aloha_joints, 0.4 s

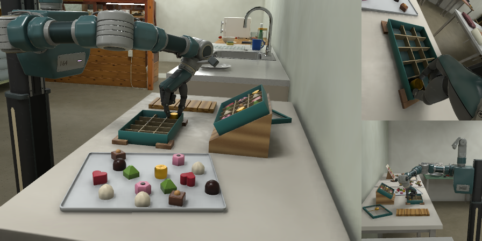R joints 95 -4 -104 69 -73 115 12, 482 69 44, 1 0 -100, -50 -87 0, 14, tips 16 26 125, 15 67 126, 6 43 69, -10 41 61, -21 40 55. Torso joints 638. Base. Camera 992 -927 352, -42 86 -29, 90 44 3
[1.654, -0.067, -1.815, 1.206, -1.282, 2.003, 0.211, 0.15, 0.016, 0.026, 0.125, 0.015, 0.067, 0.126, 0.006, 0.043, 0.069, -0.010, 0.041, 0.061, -0.021, 0.040, 0.055, 0.638, 0.000, 0.000, 0.000]

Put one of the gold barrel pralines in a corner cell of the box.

[1.669, -0.063, -1.812, 1.211, -1.269, 2.011, 0.211, 0.25, 0.016, 0.019, 0.125, 0.015, 0.074, 0.126, 0.006, 0.043, 0.070, -0.010, 0.041, 0.062, -0.021, 0.040, 0.056, 0.638, 0.000, 0.000, 0.000]
